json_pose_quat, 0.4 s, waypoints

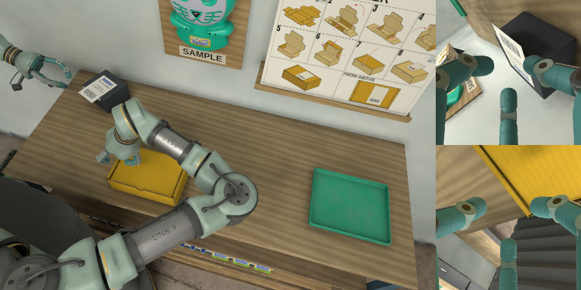R 404 -88 139, -1 41 -91, -88 -43 -18, 47, tips 0 -32 147, 27 16 147, -27 16 146. L 604 253 115, 9 -90 -43, -5 43 -90, 32, tips 0 25 147, 21 -12 146, -21 -12 146. Base. Camera 85 -484 884, 52 16 -84, 36 -93 4
{"right": {"position": [0.404, -0.088, 0.139], "rotation": [0.176, -0.839, 0.504, 0.110], "gripper": 0.047, "thumb": [0.000, -0.032, 0.147], "index": [0.027, 0.016, 0.147], "middle": [-0.027, 0.016, 0.146]}, "left": {"position": [0.604, 0.253, 0.115], "rotation": [0.027, -0.044, 0.846, -0.531], "gripper": 0.032, "thumb": [0.000, 0.025, 0.147], "index": [0.021, -0.012, 0.146], "middle": [-0.021, -0.012, 0.146]}, "base": [0.000, 0.000, 0.000]}

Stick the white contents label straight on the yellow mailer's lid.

{"right": {"position": [0.404, -0.087, 0.139], "middle": [-0.028, 0.016, 0.147]}, "left": {"position": [0.598, 0.229, 0.081], "rotation": [0.046, -0.051, 0.726, -0.685], "thumb": [0.000, 0.024, 0.146]}}
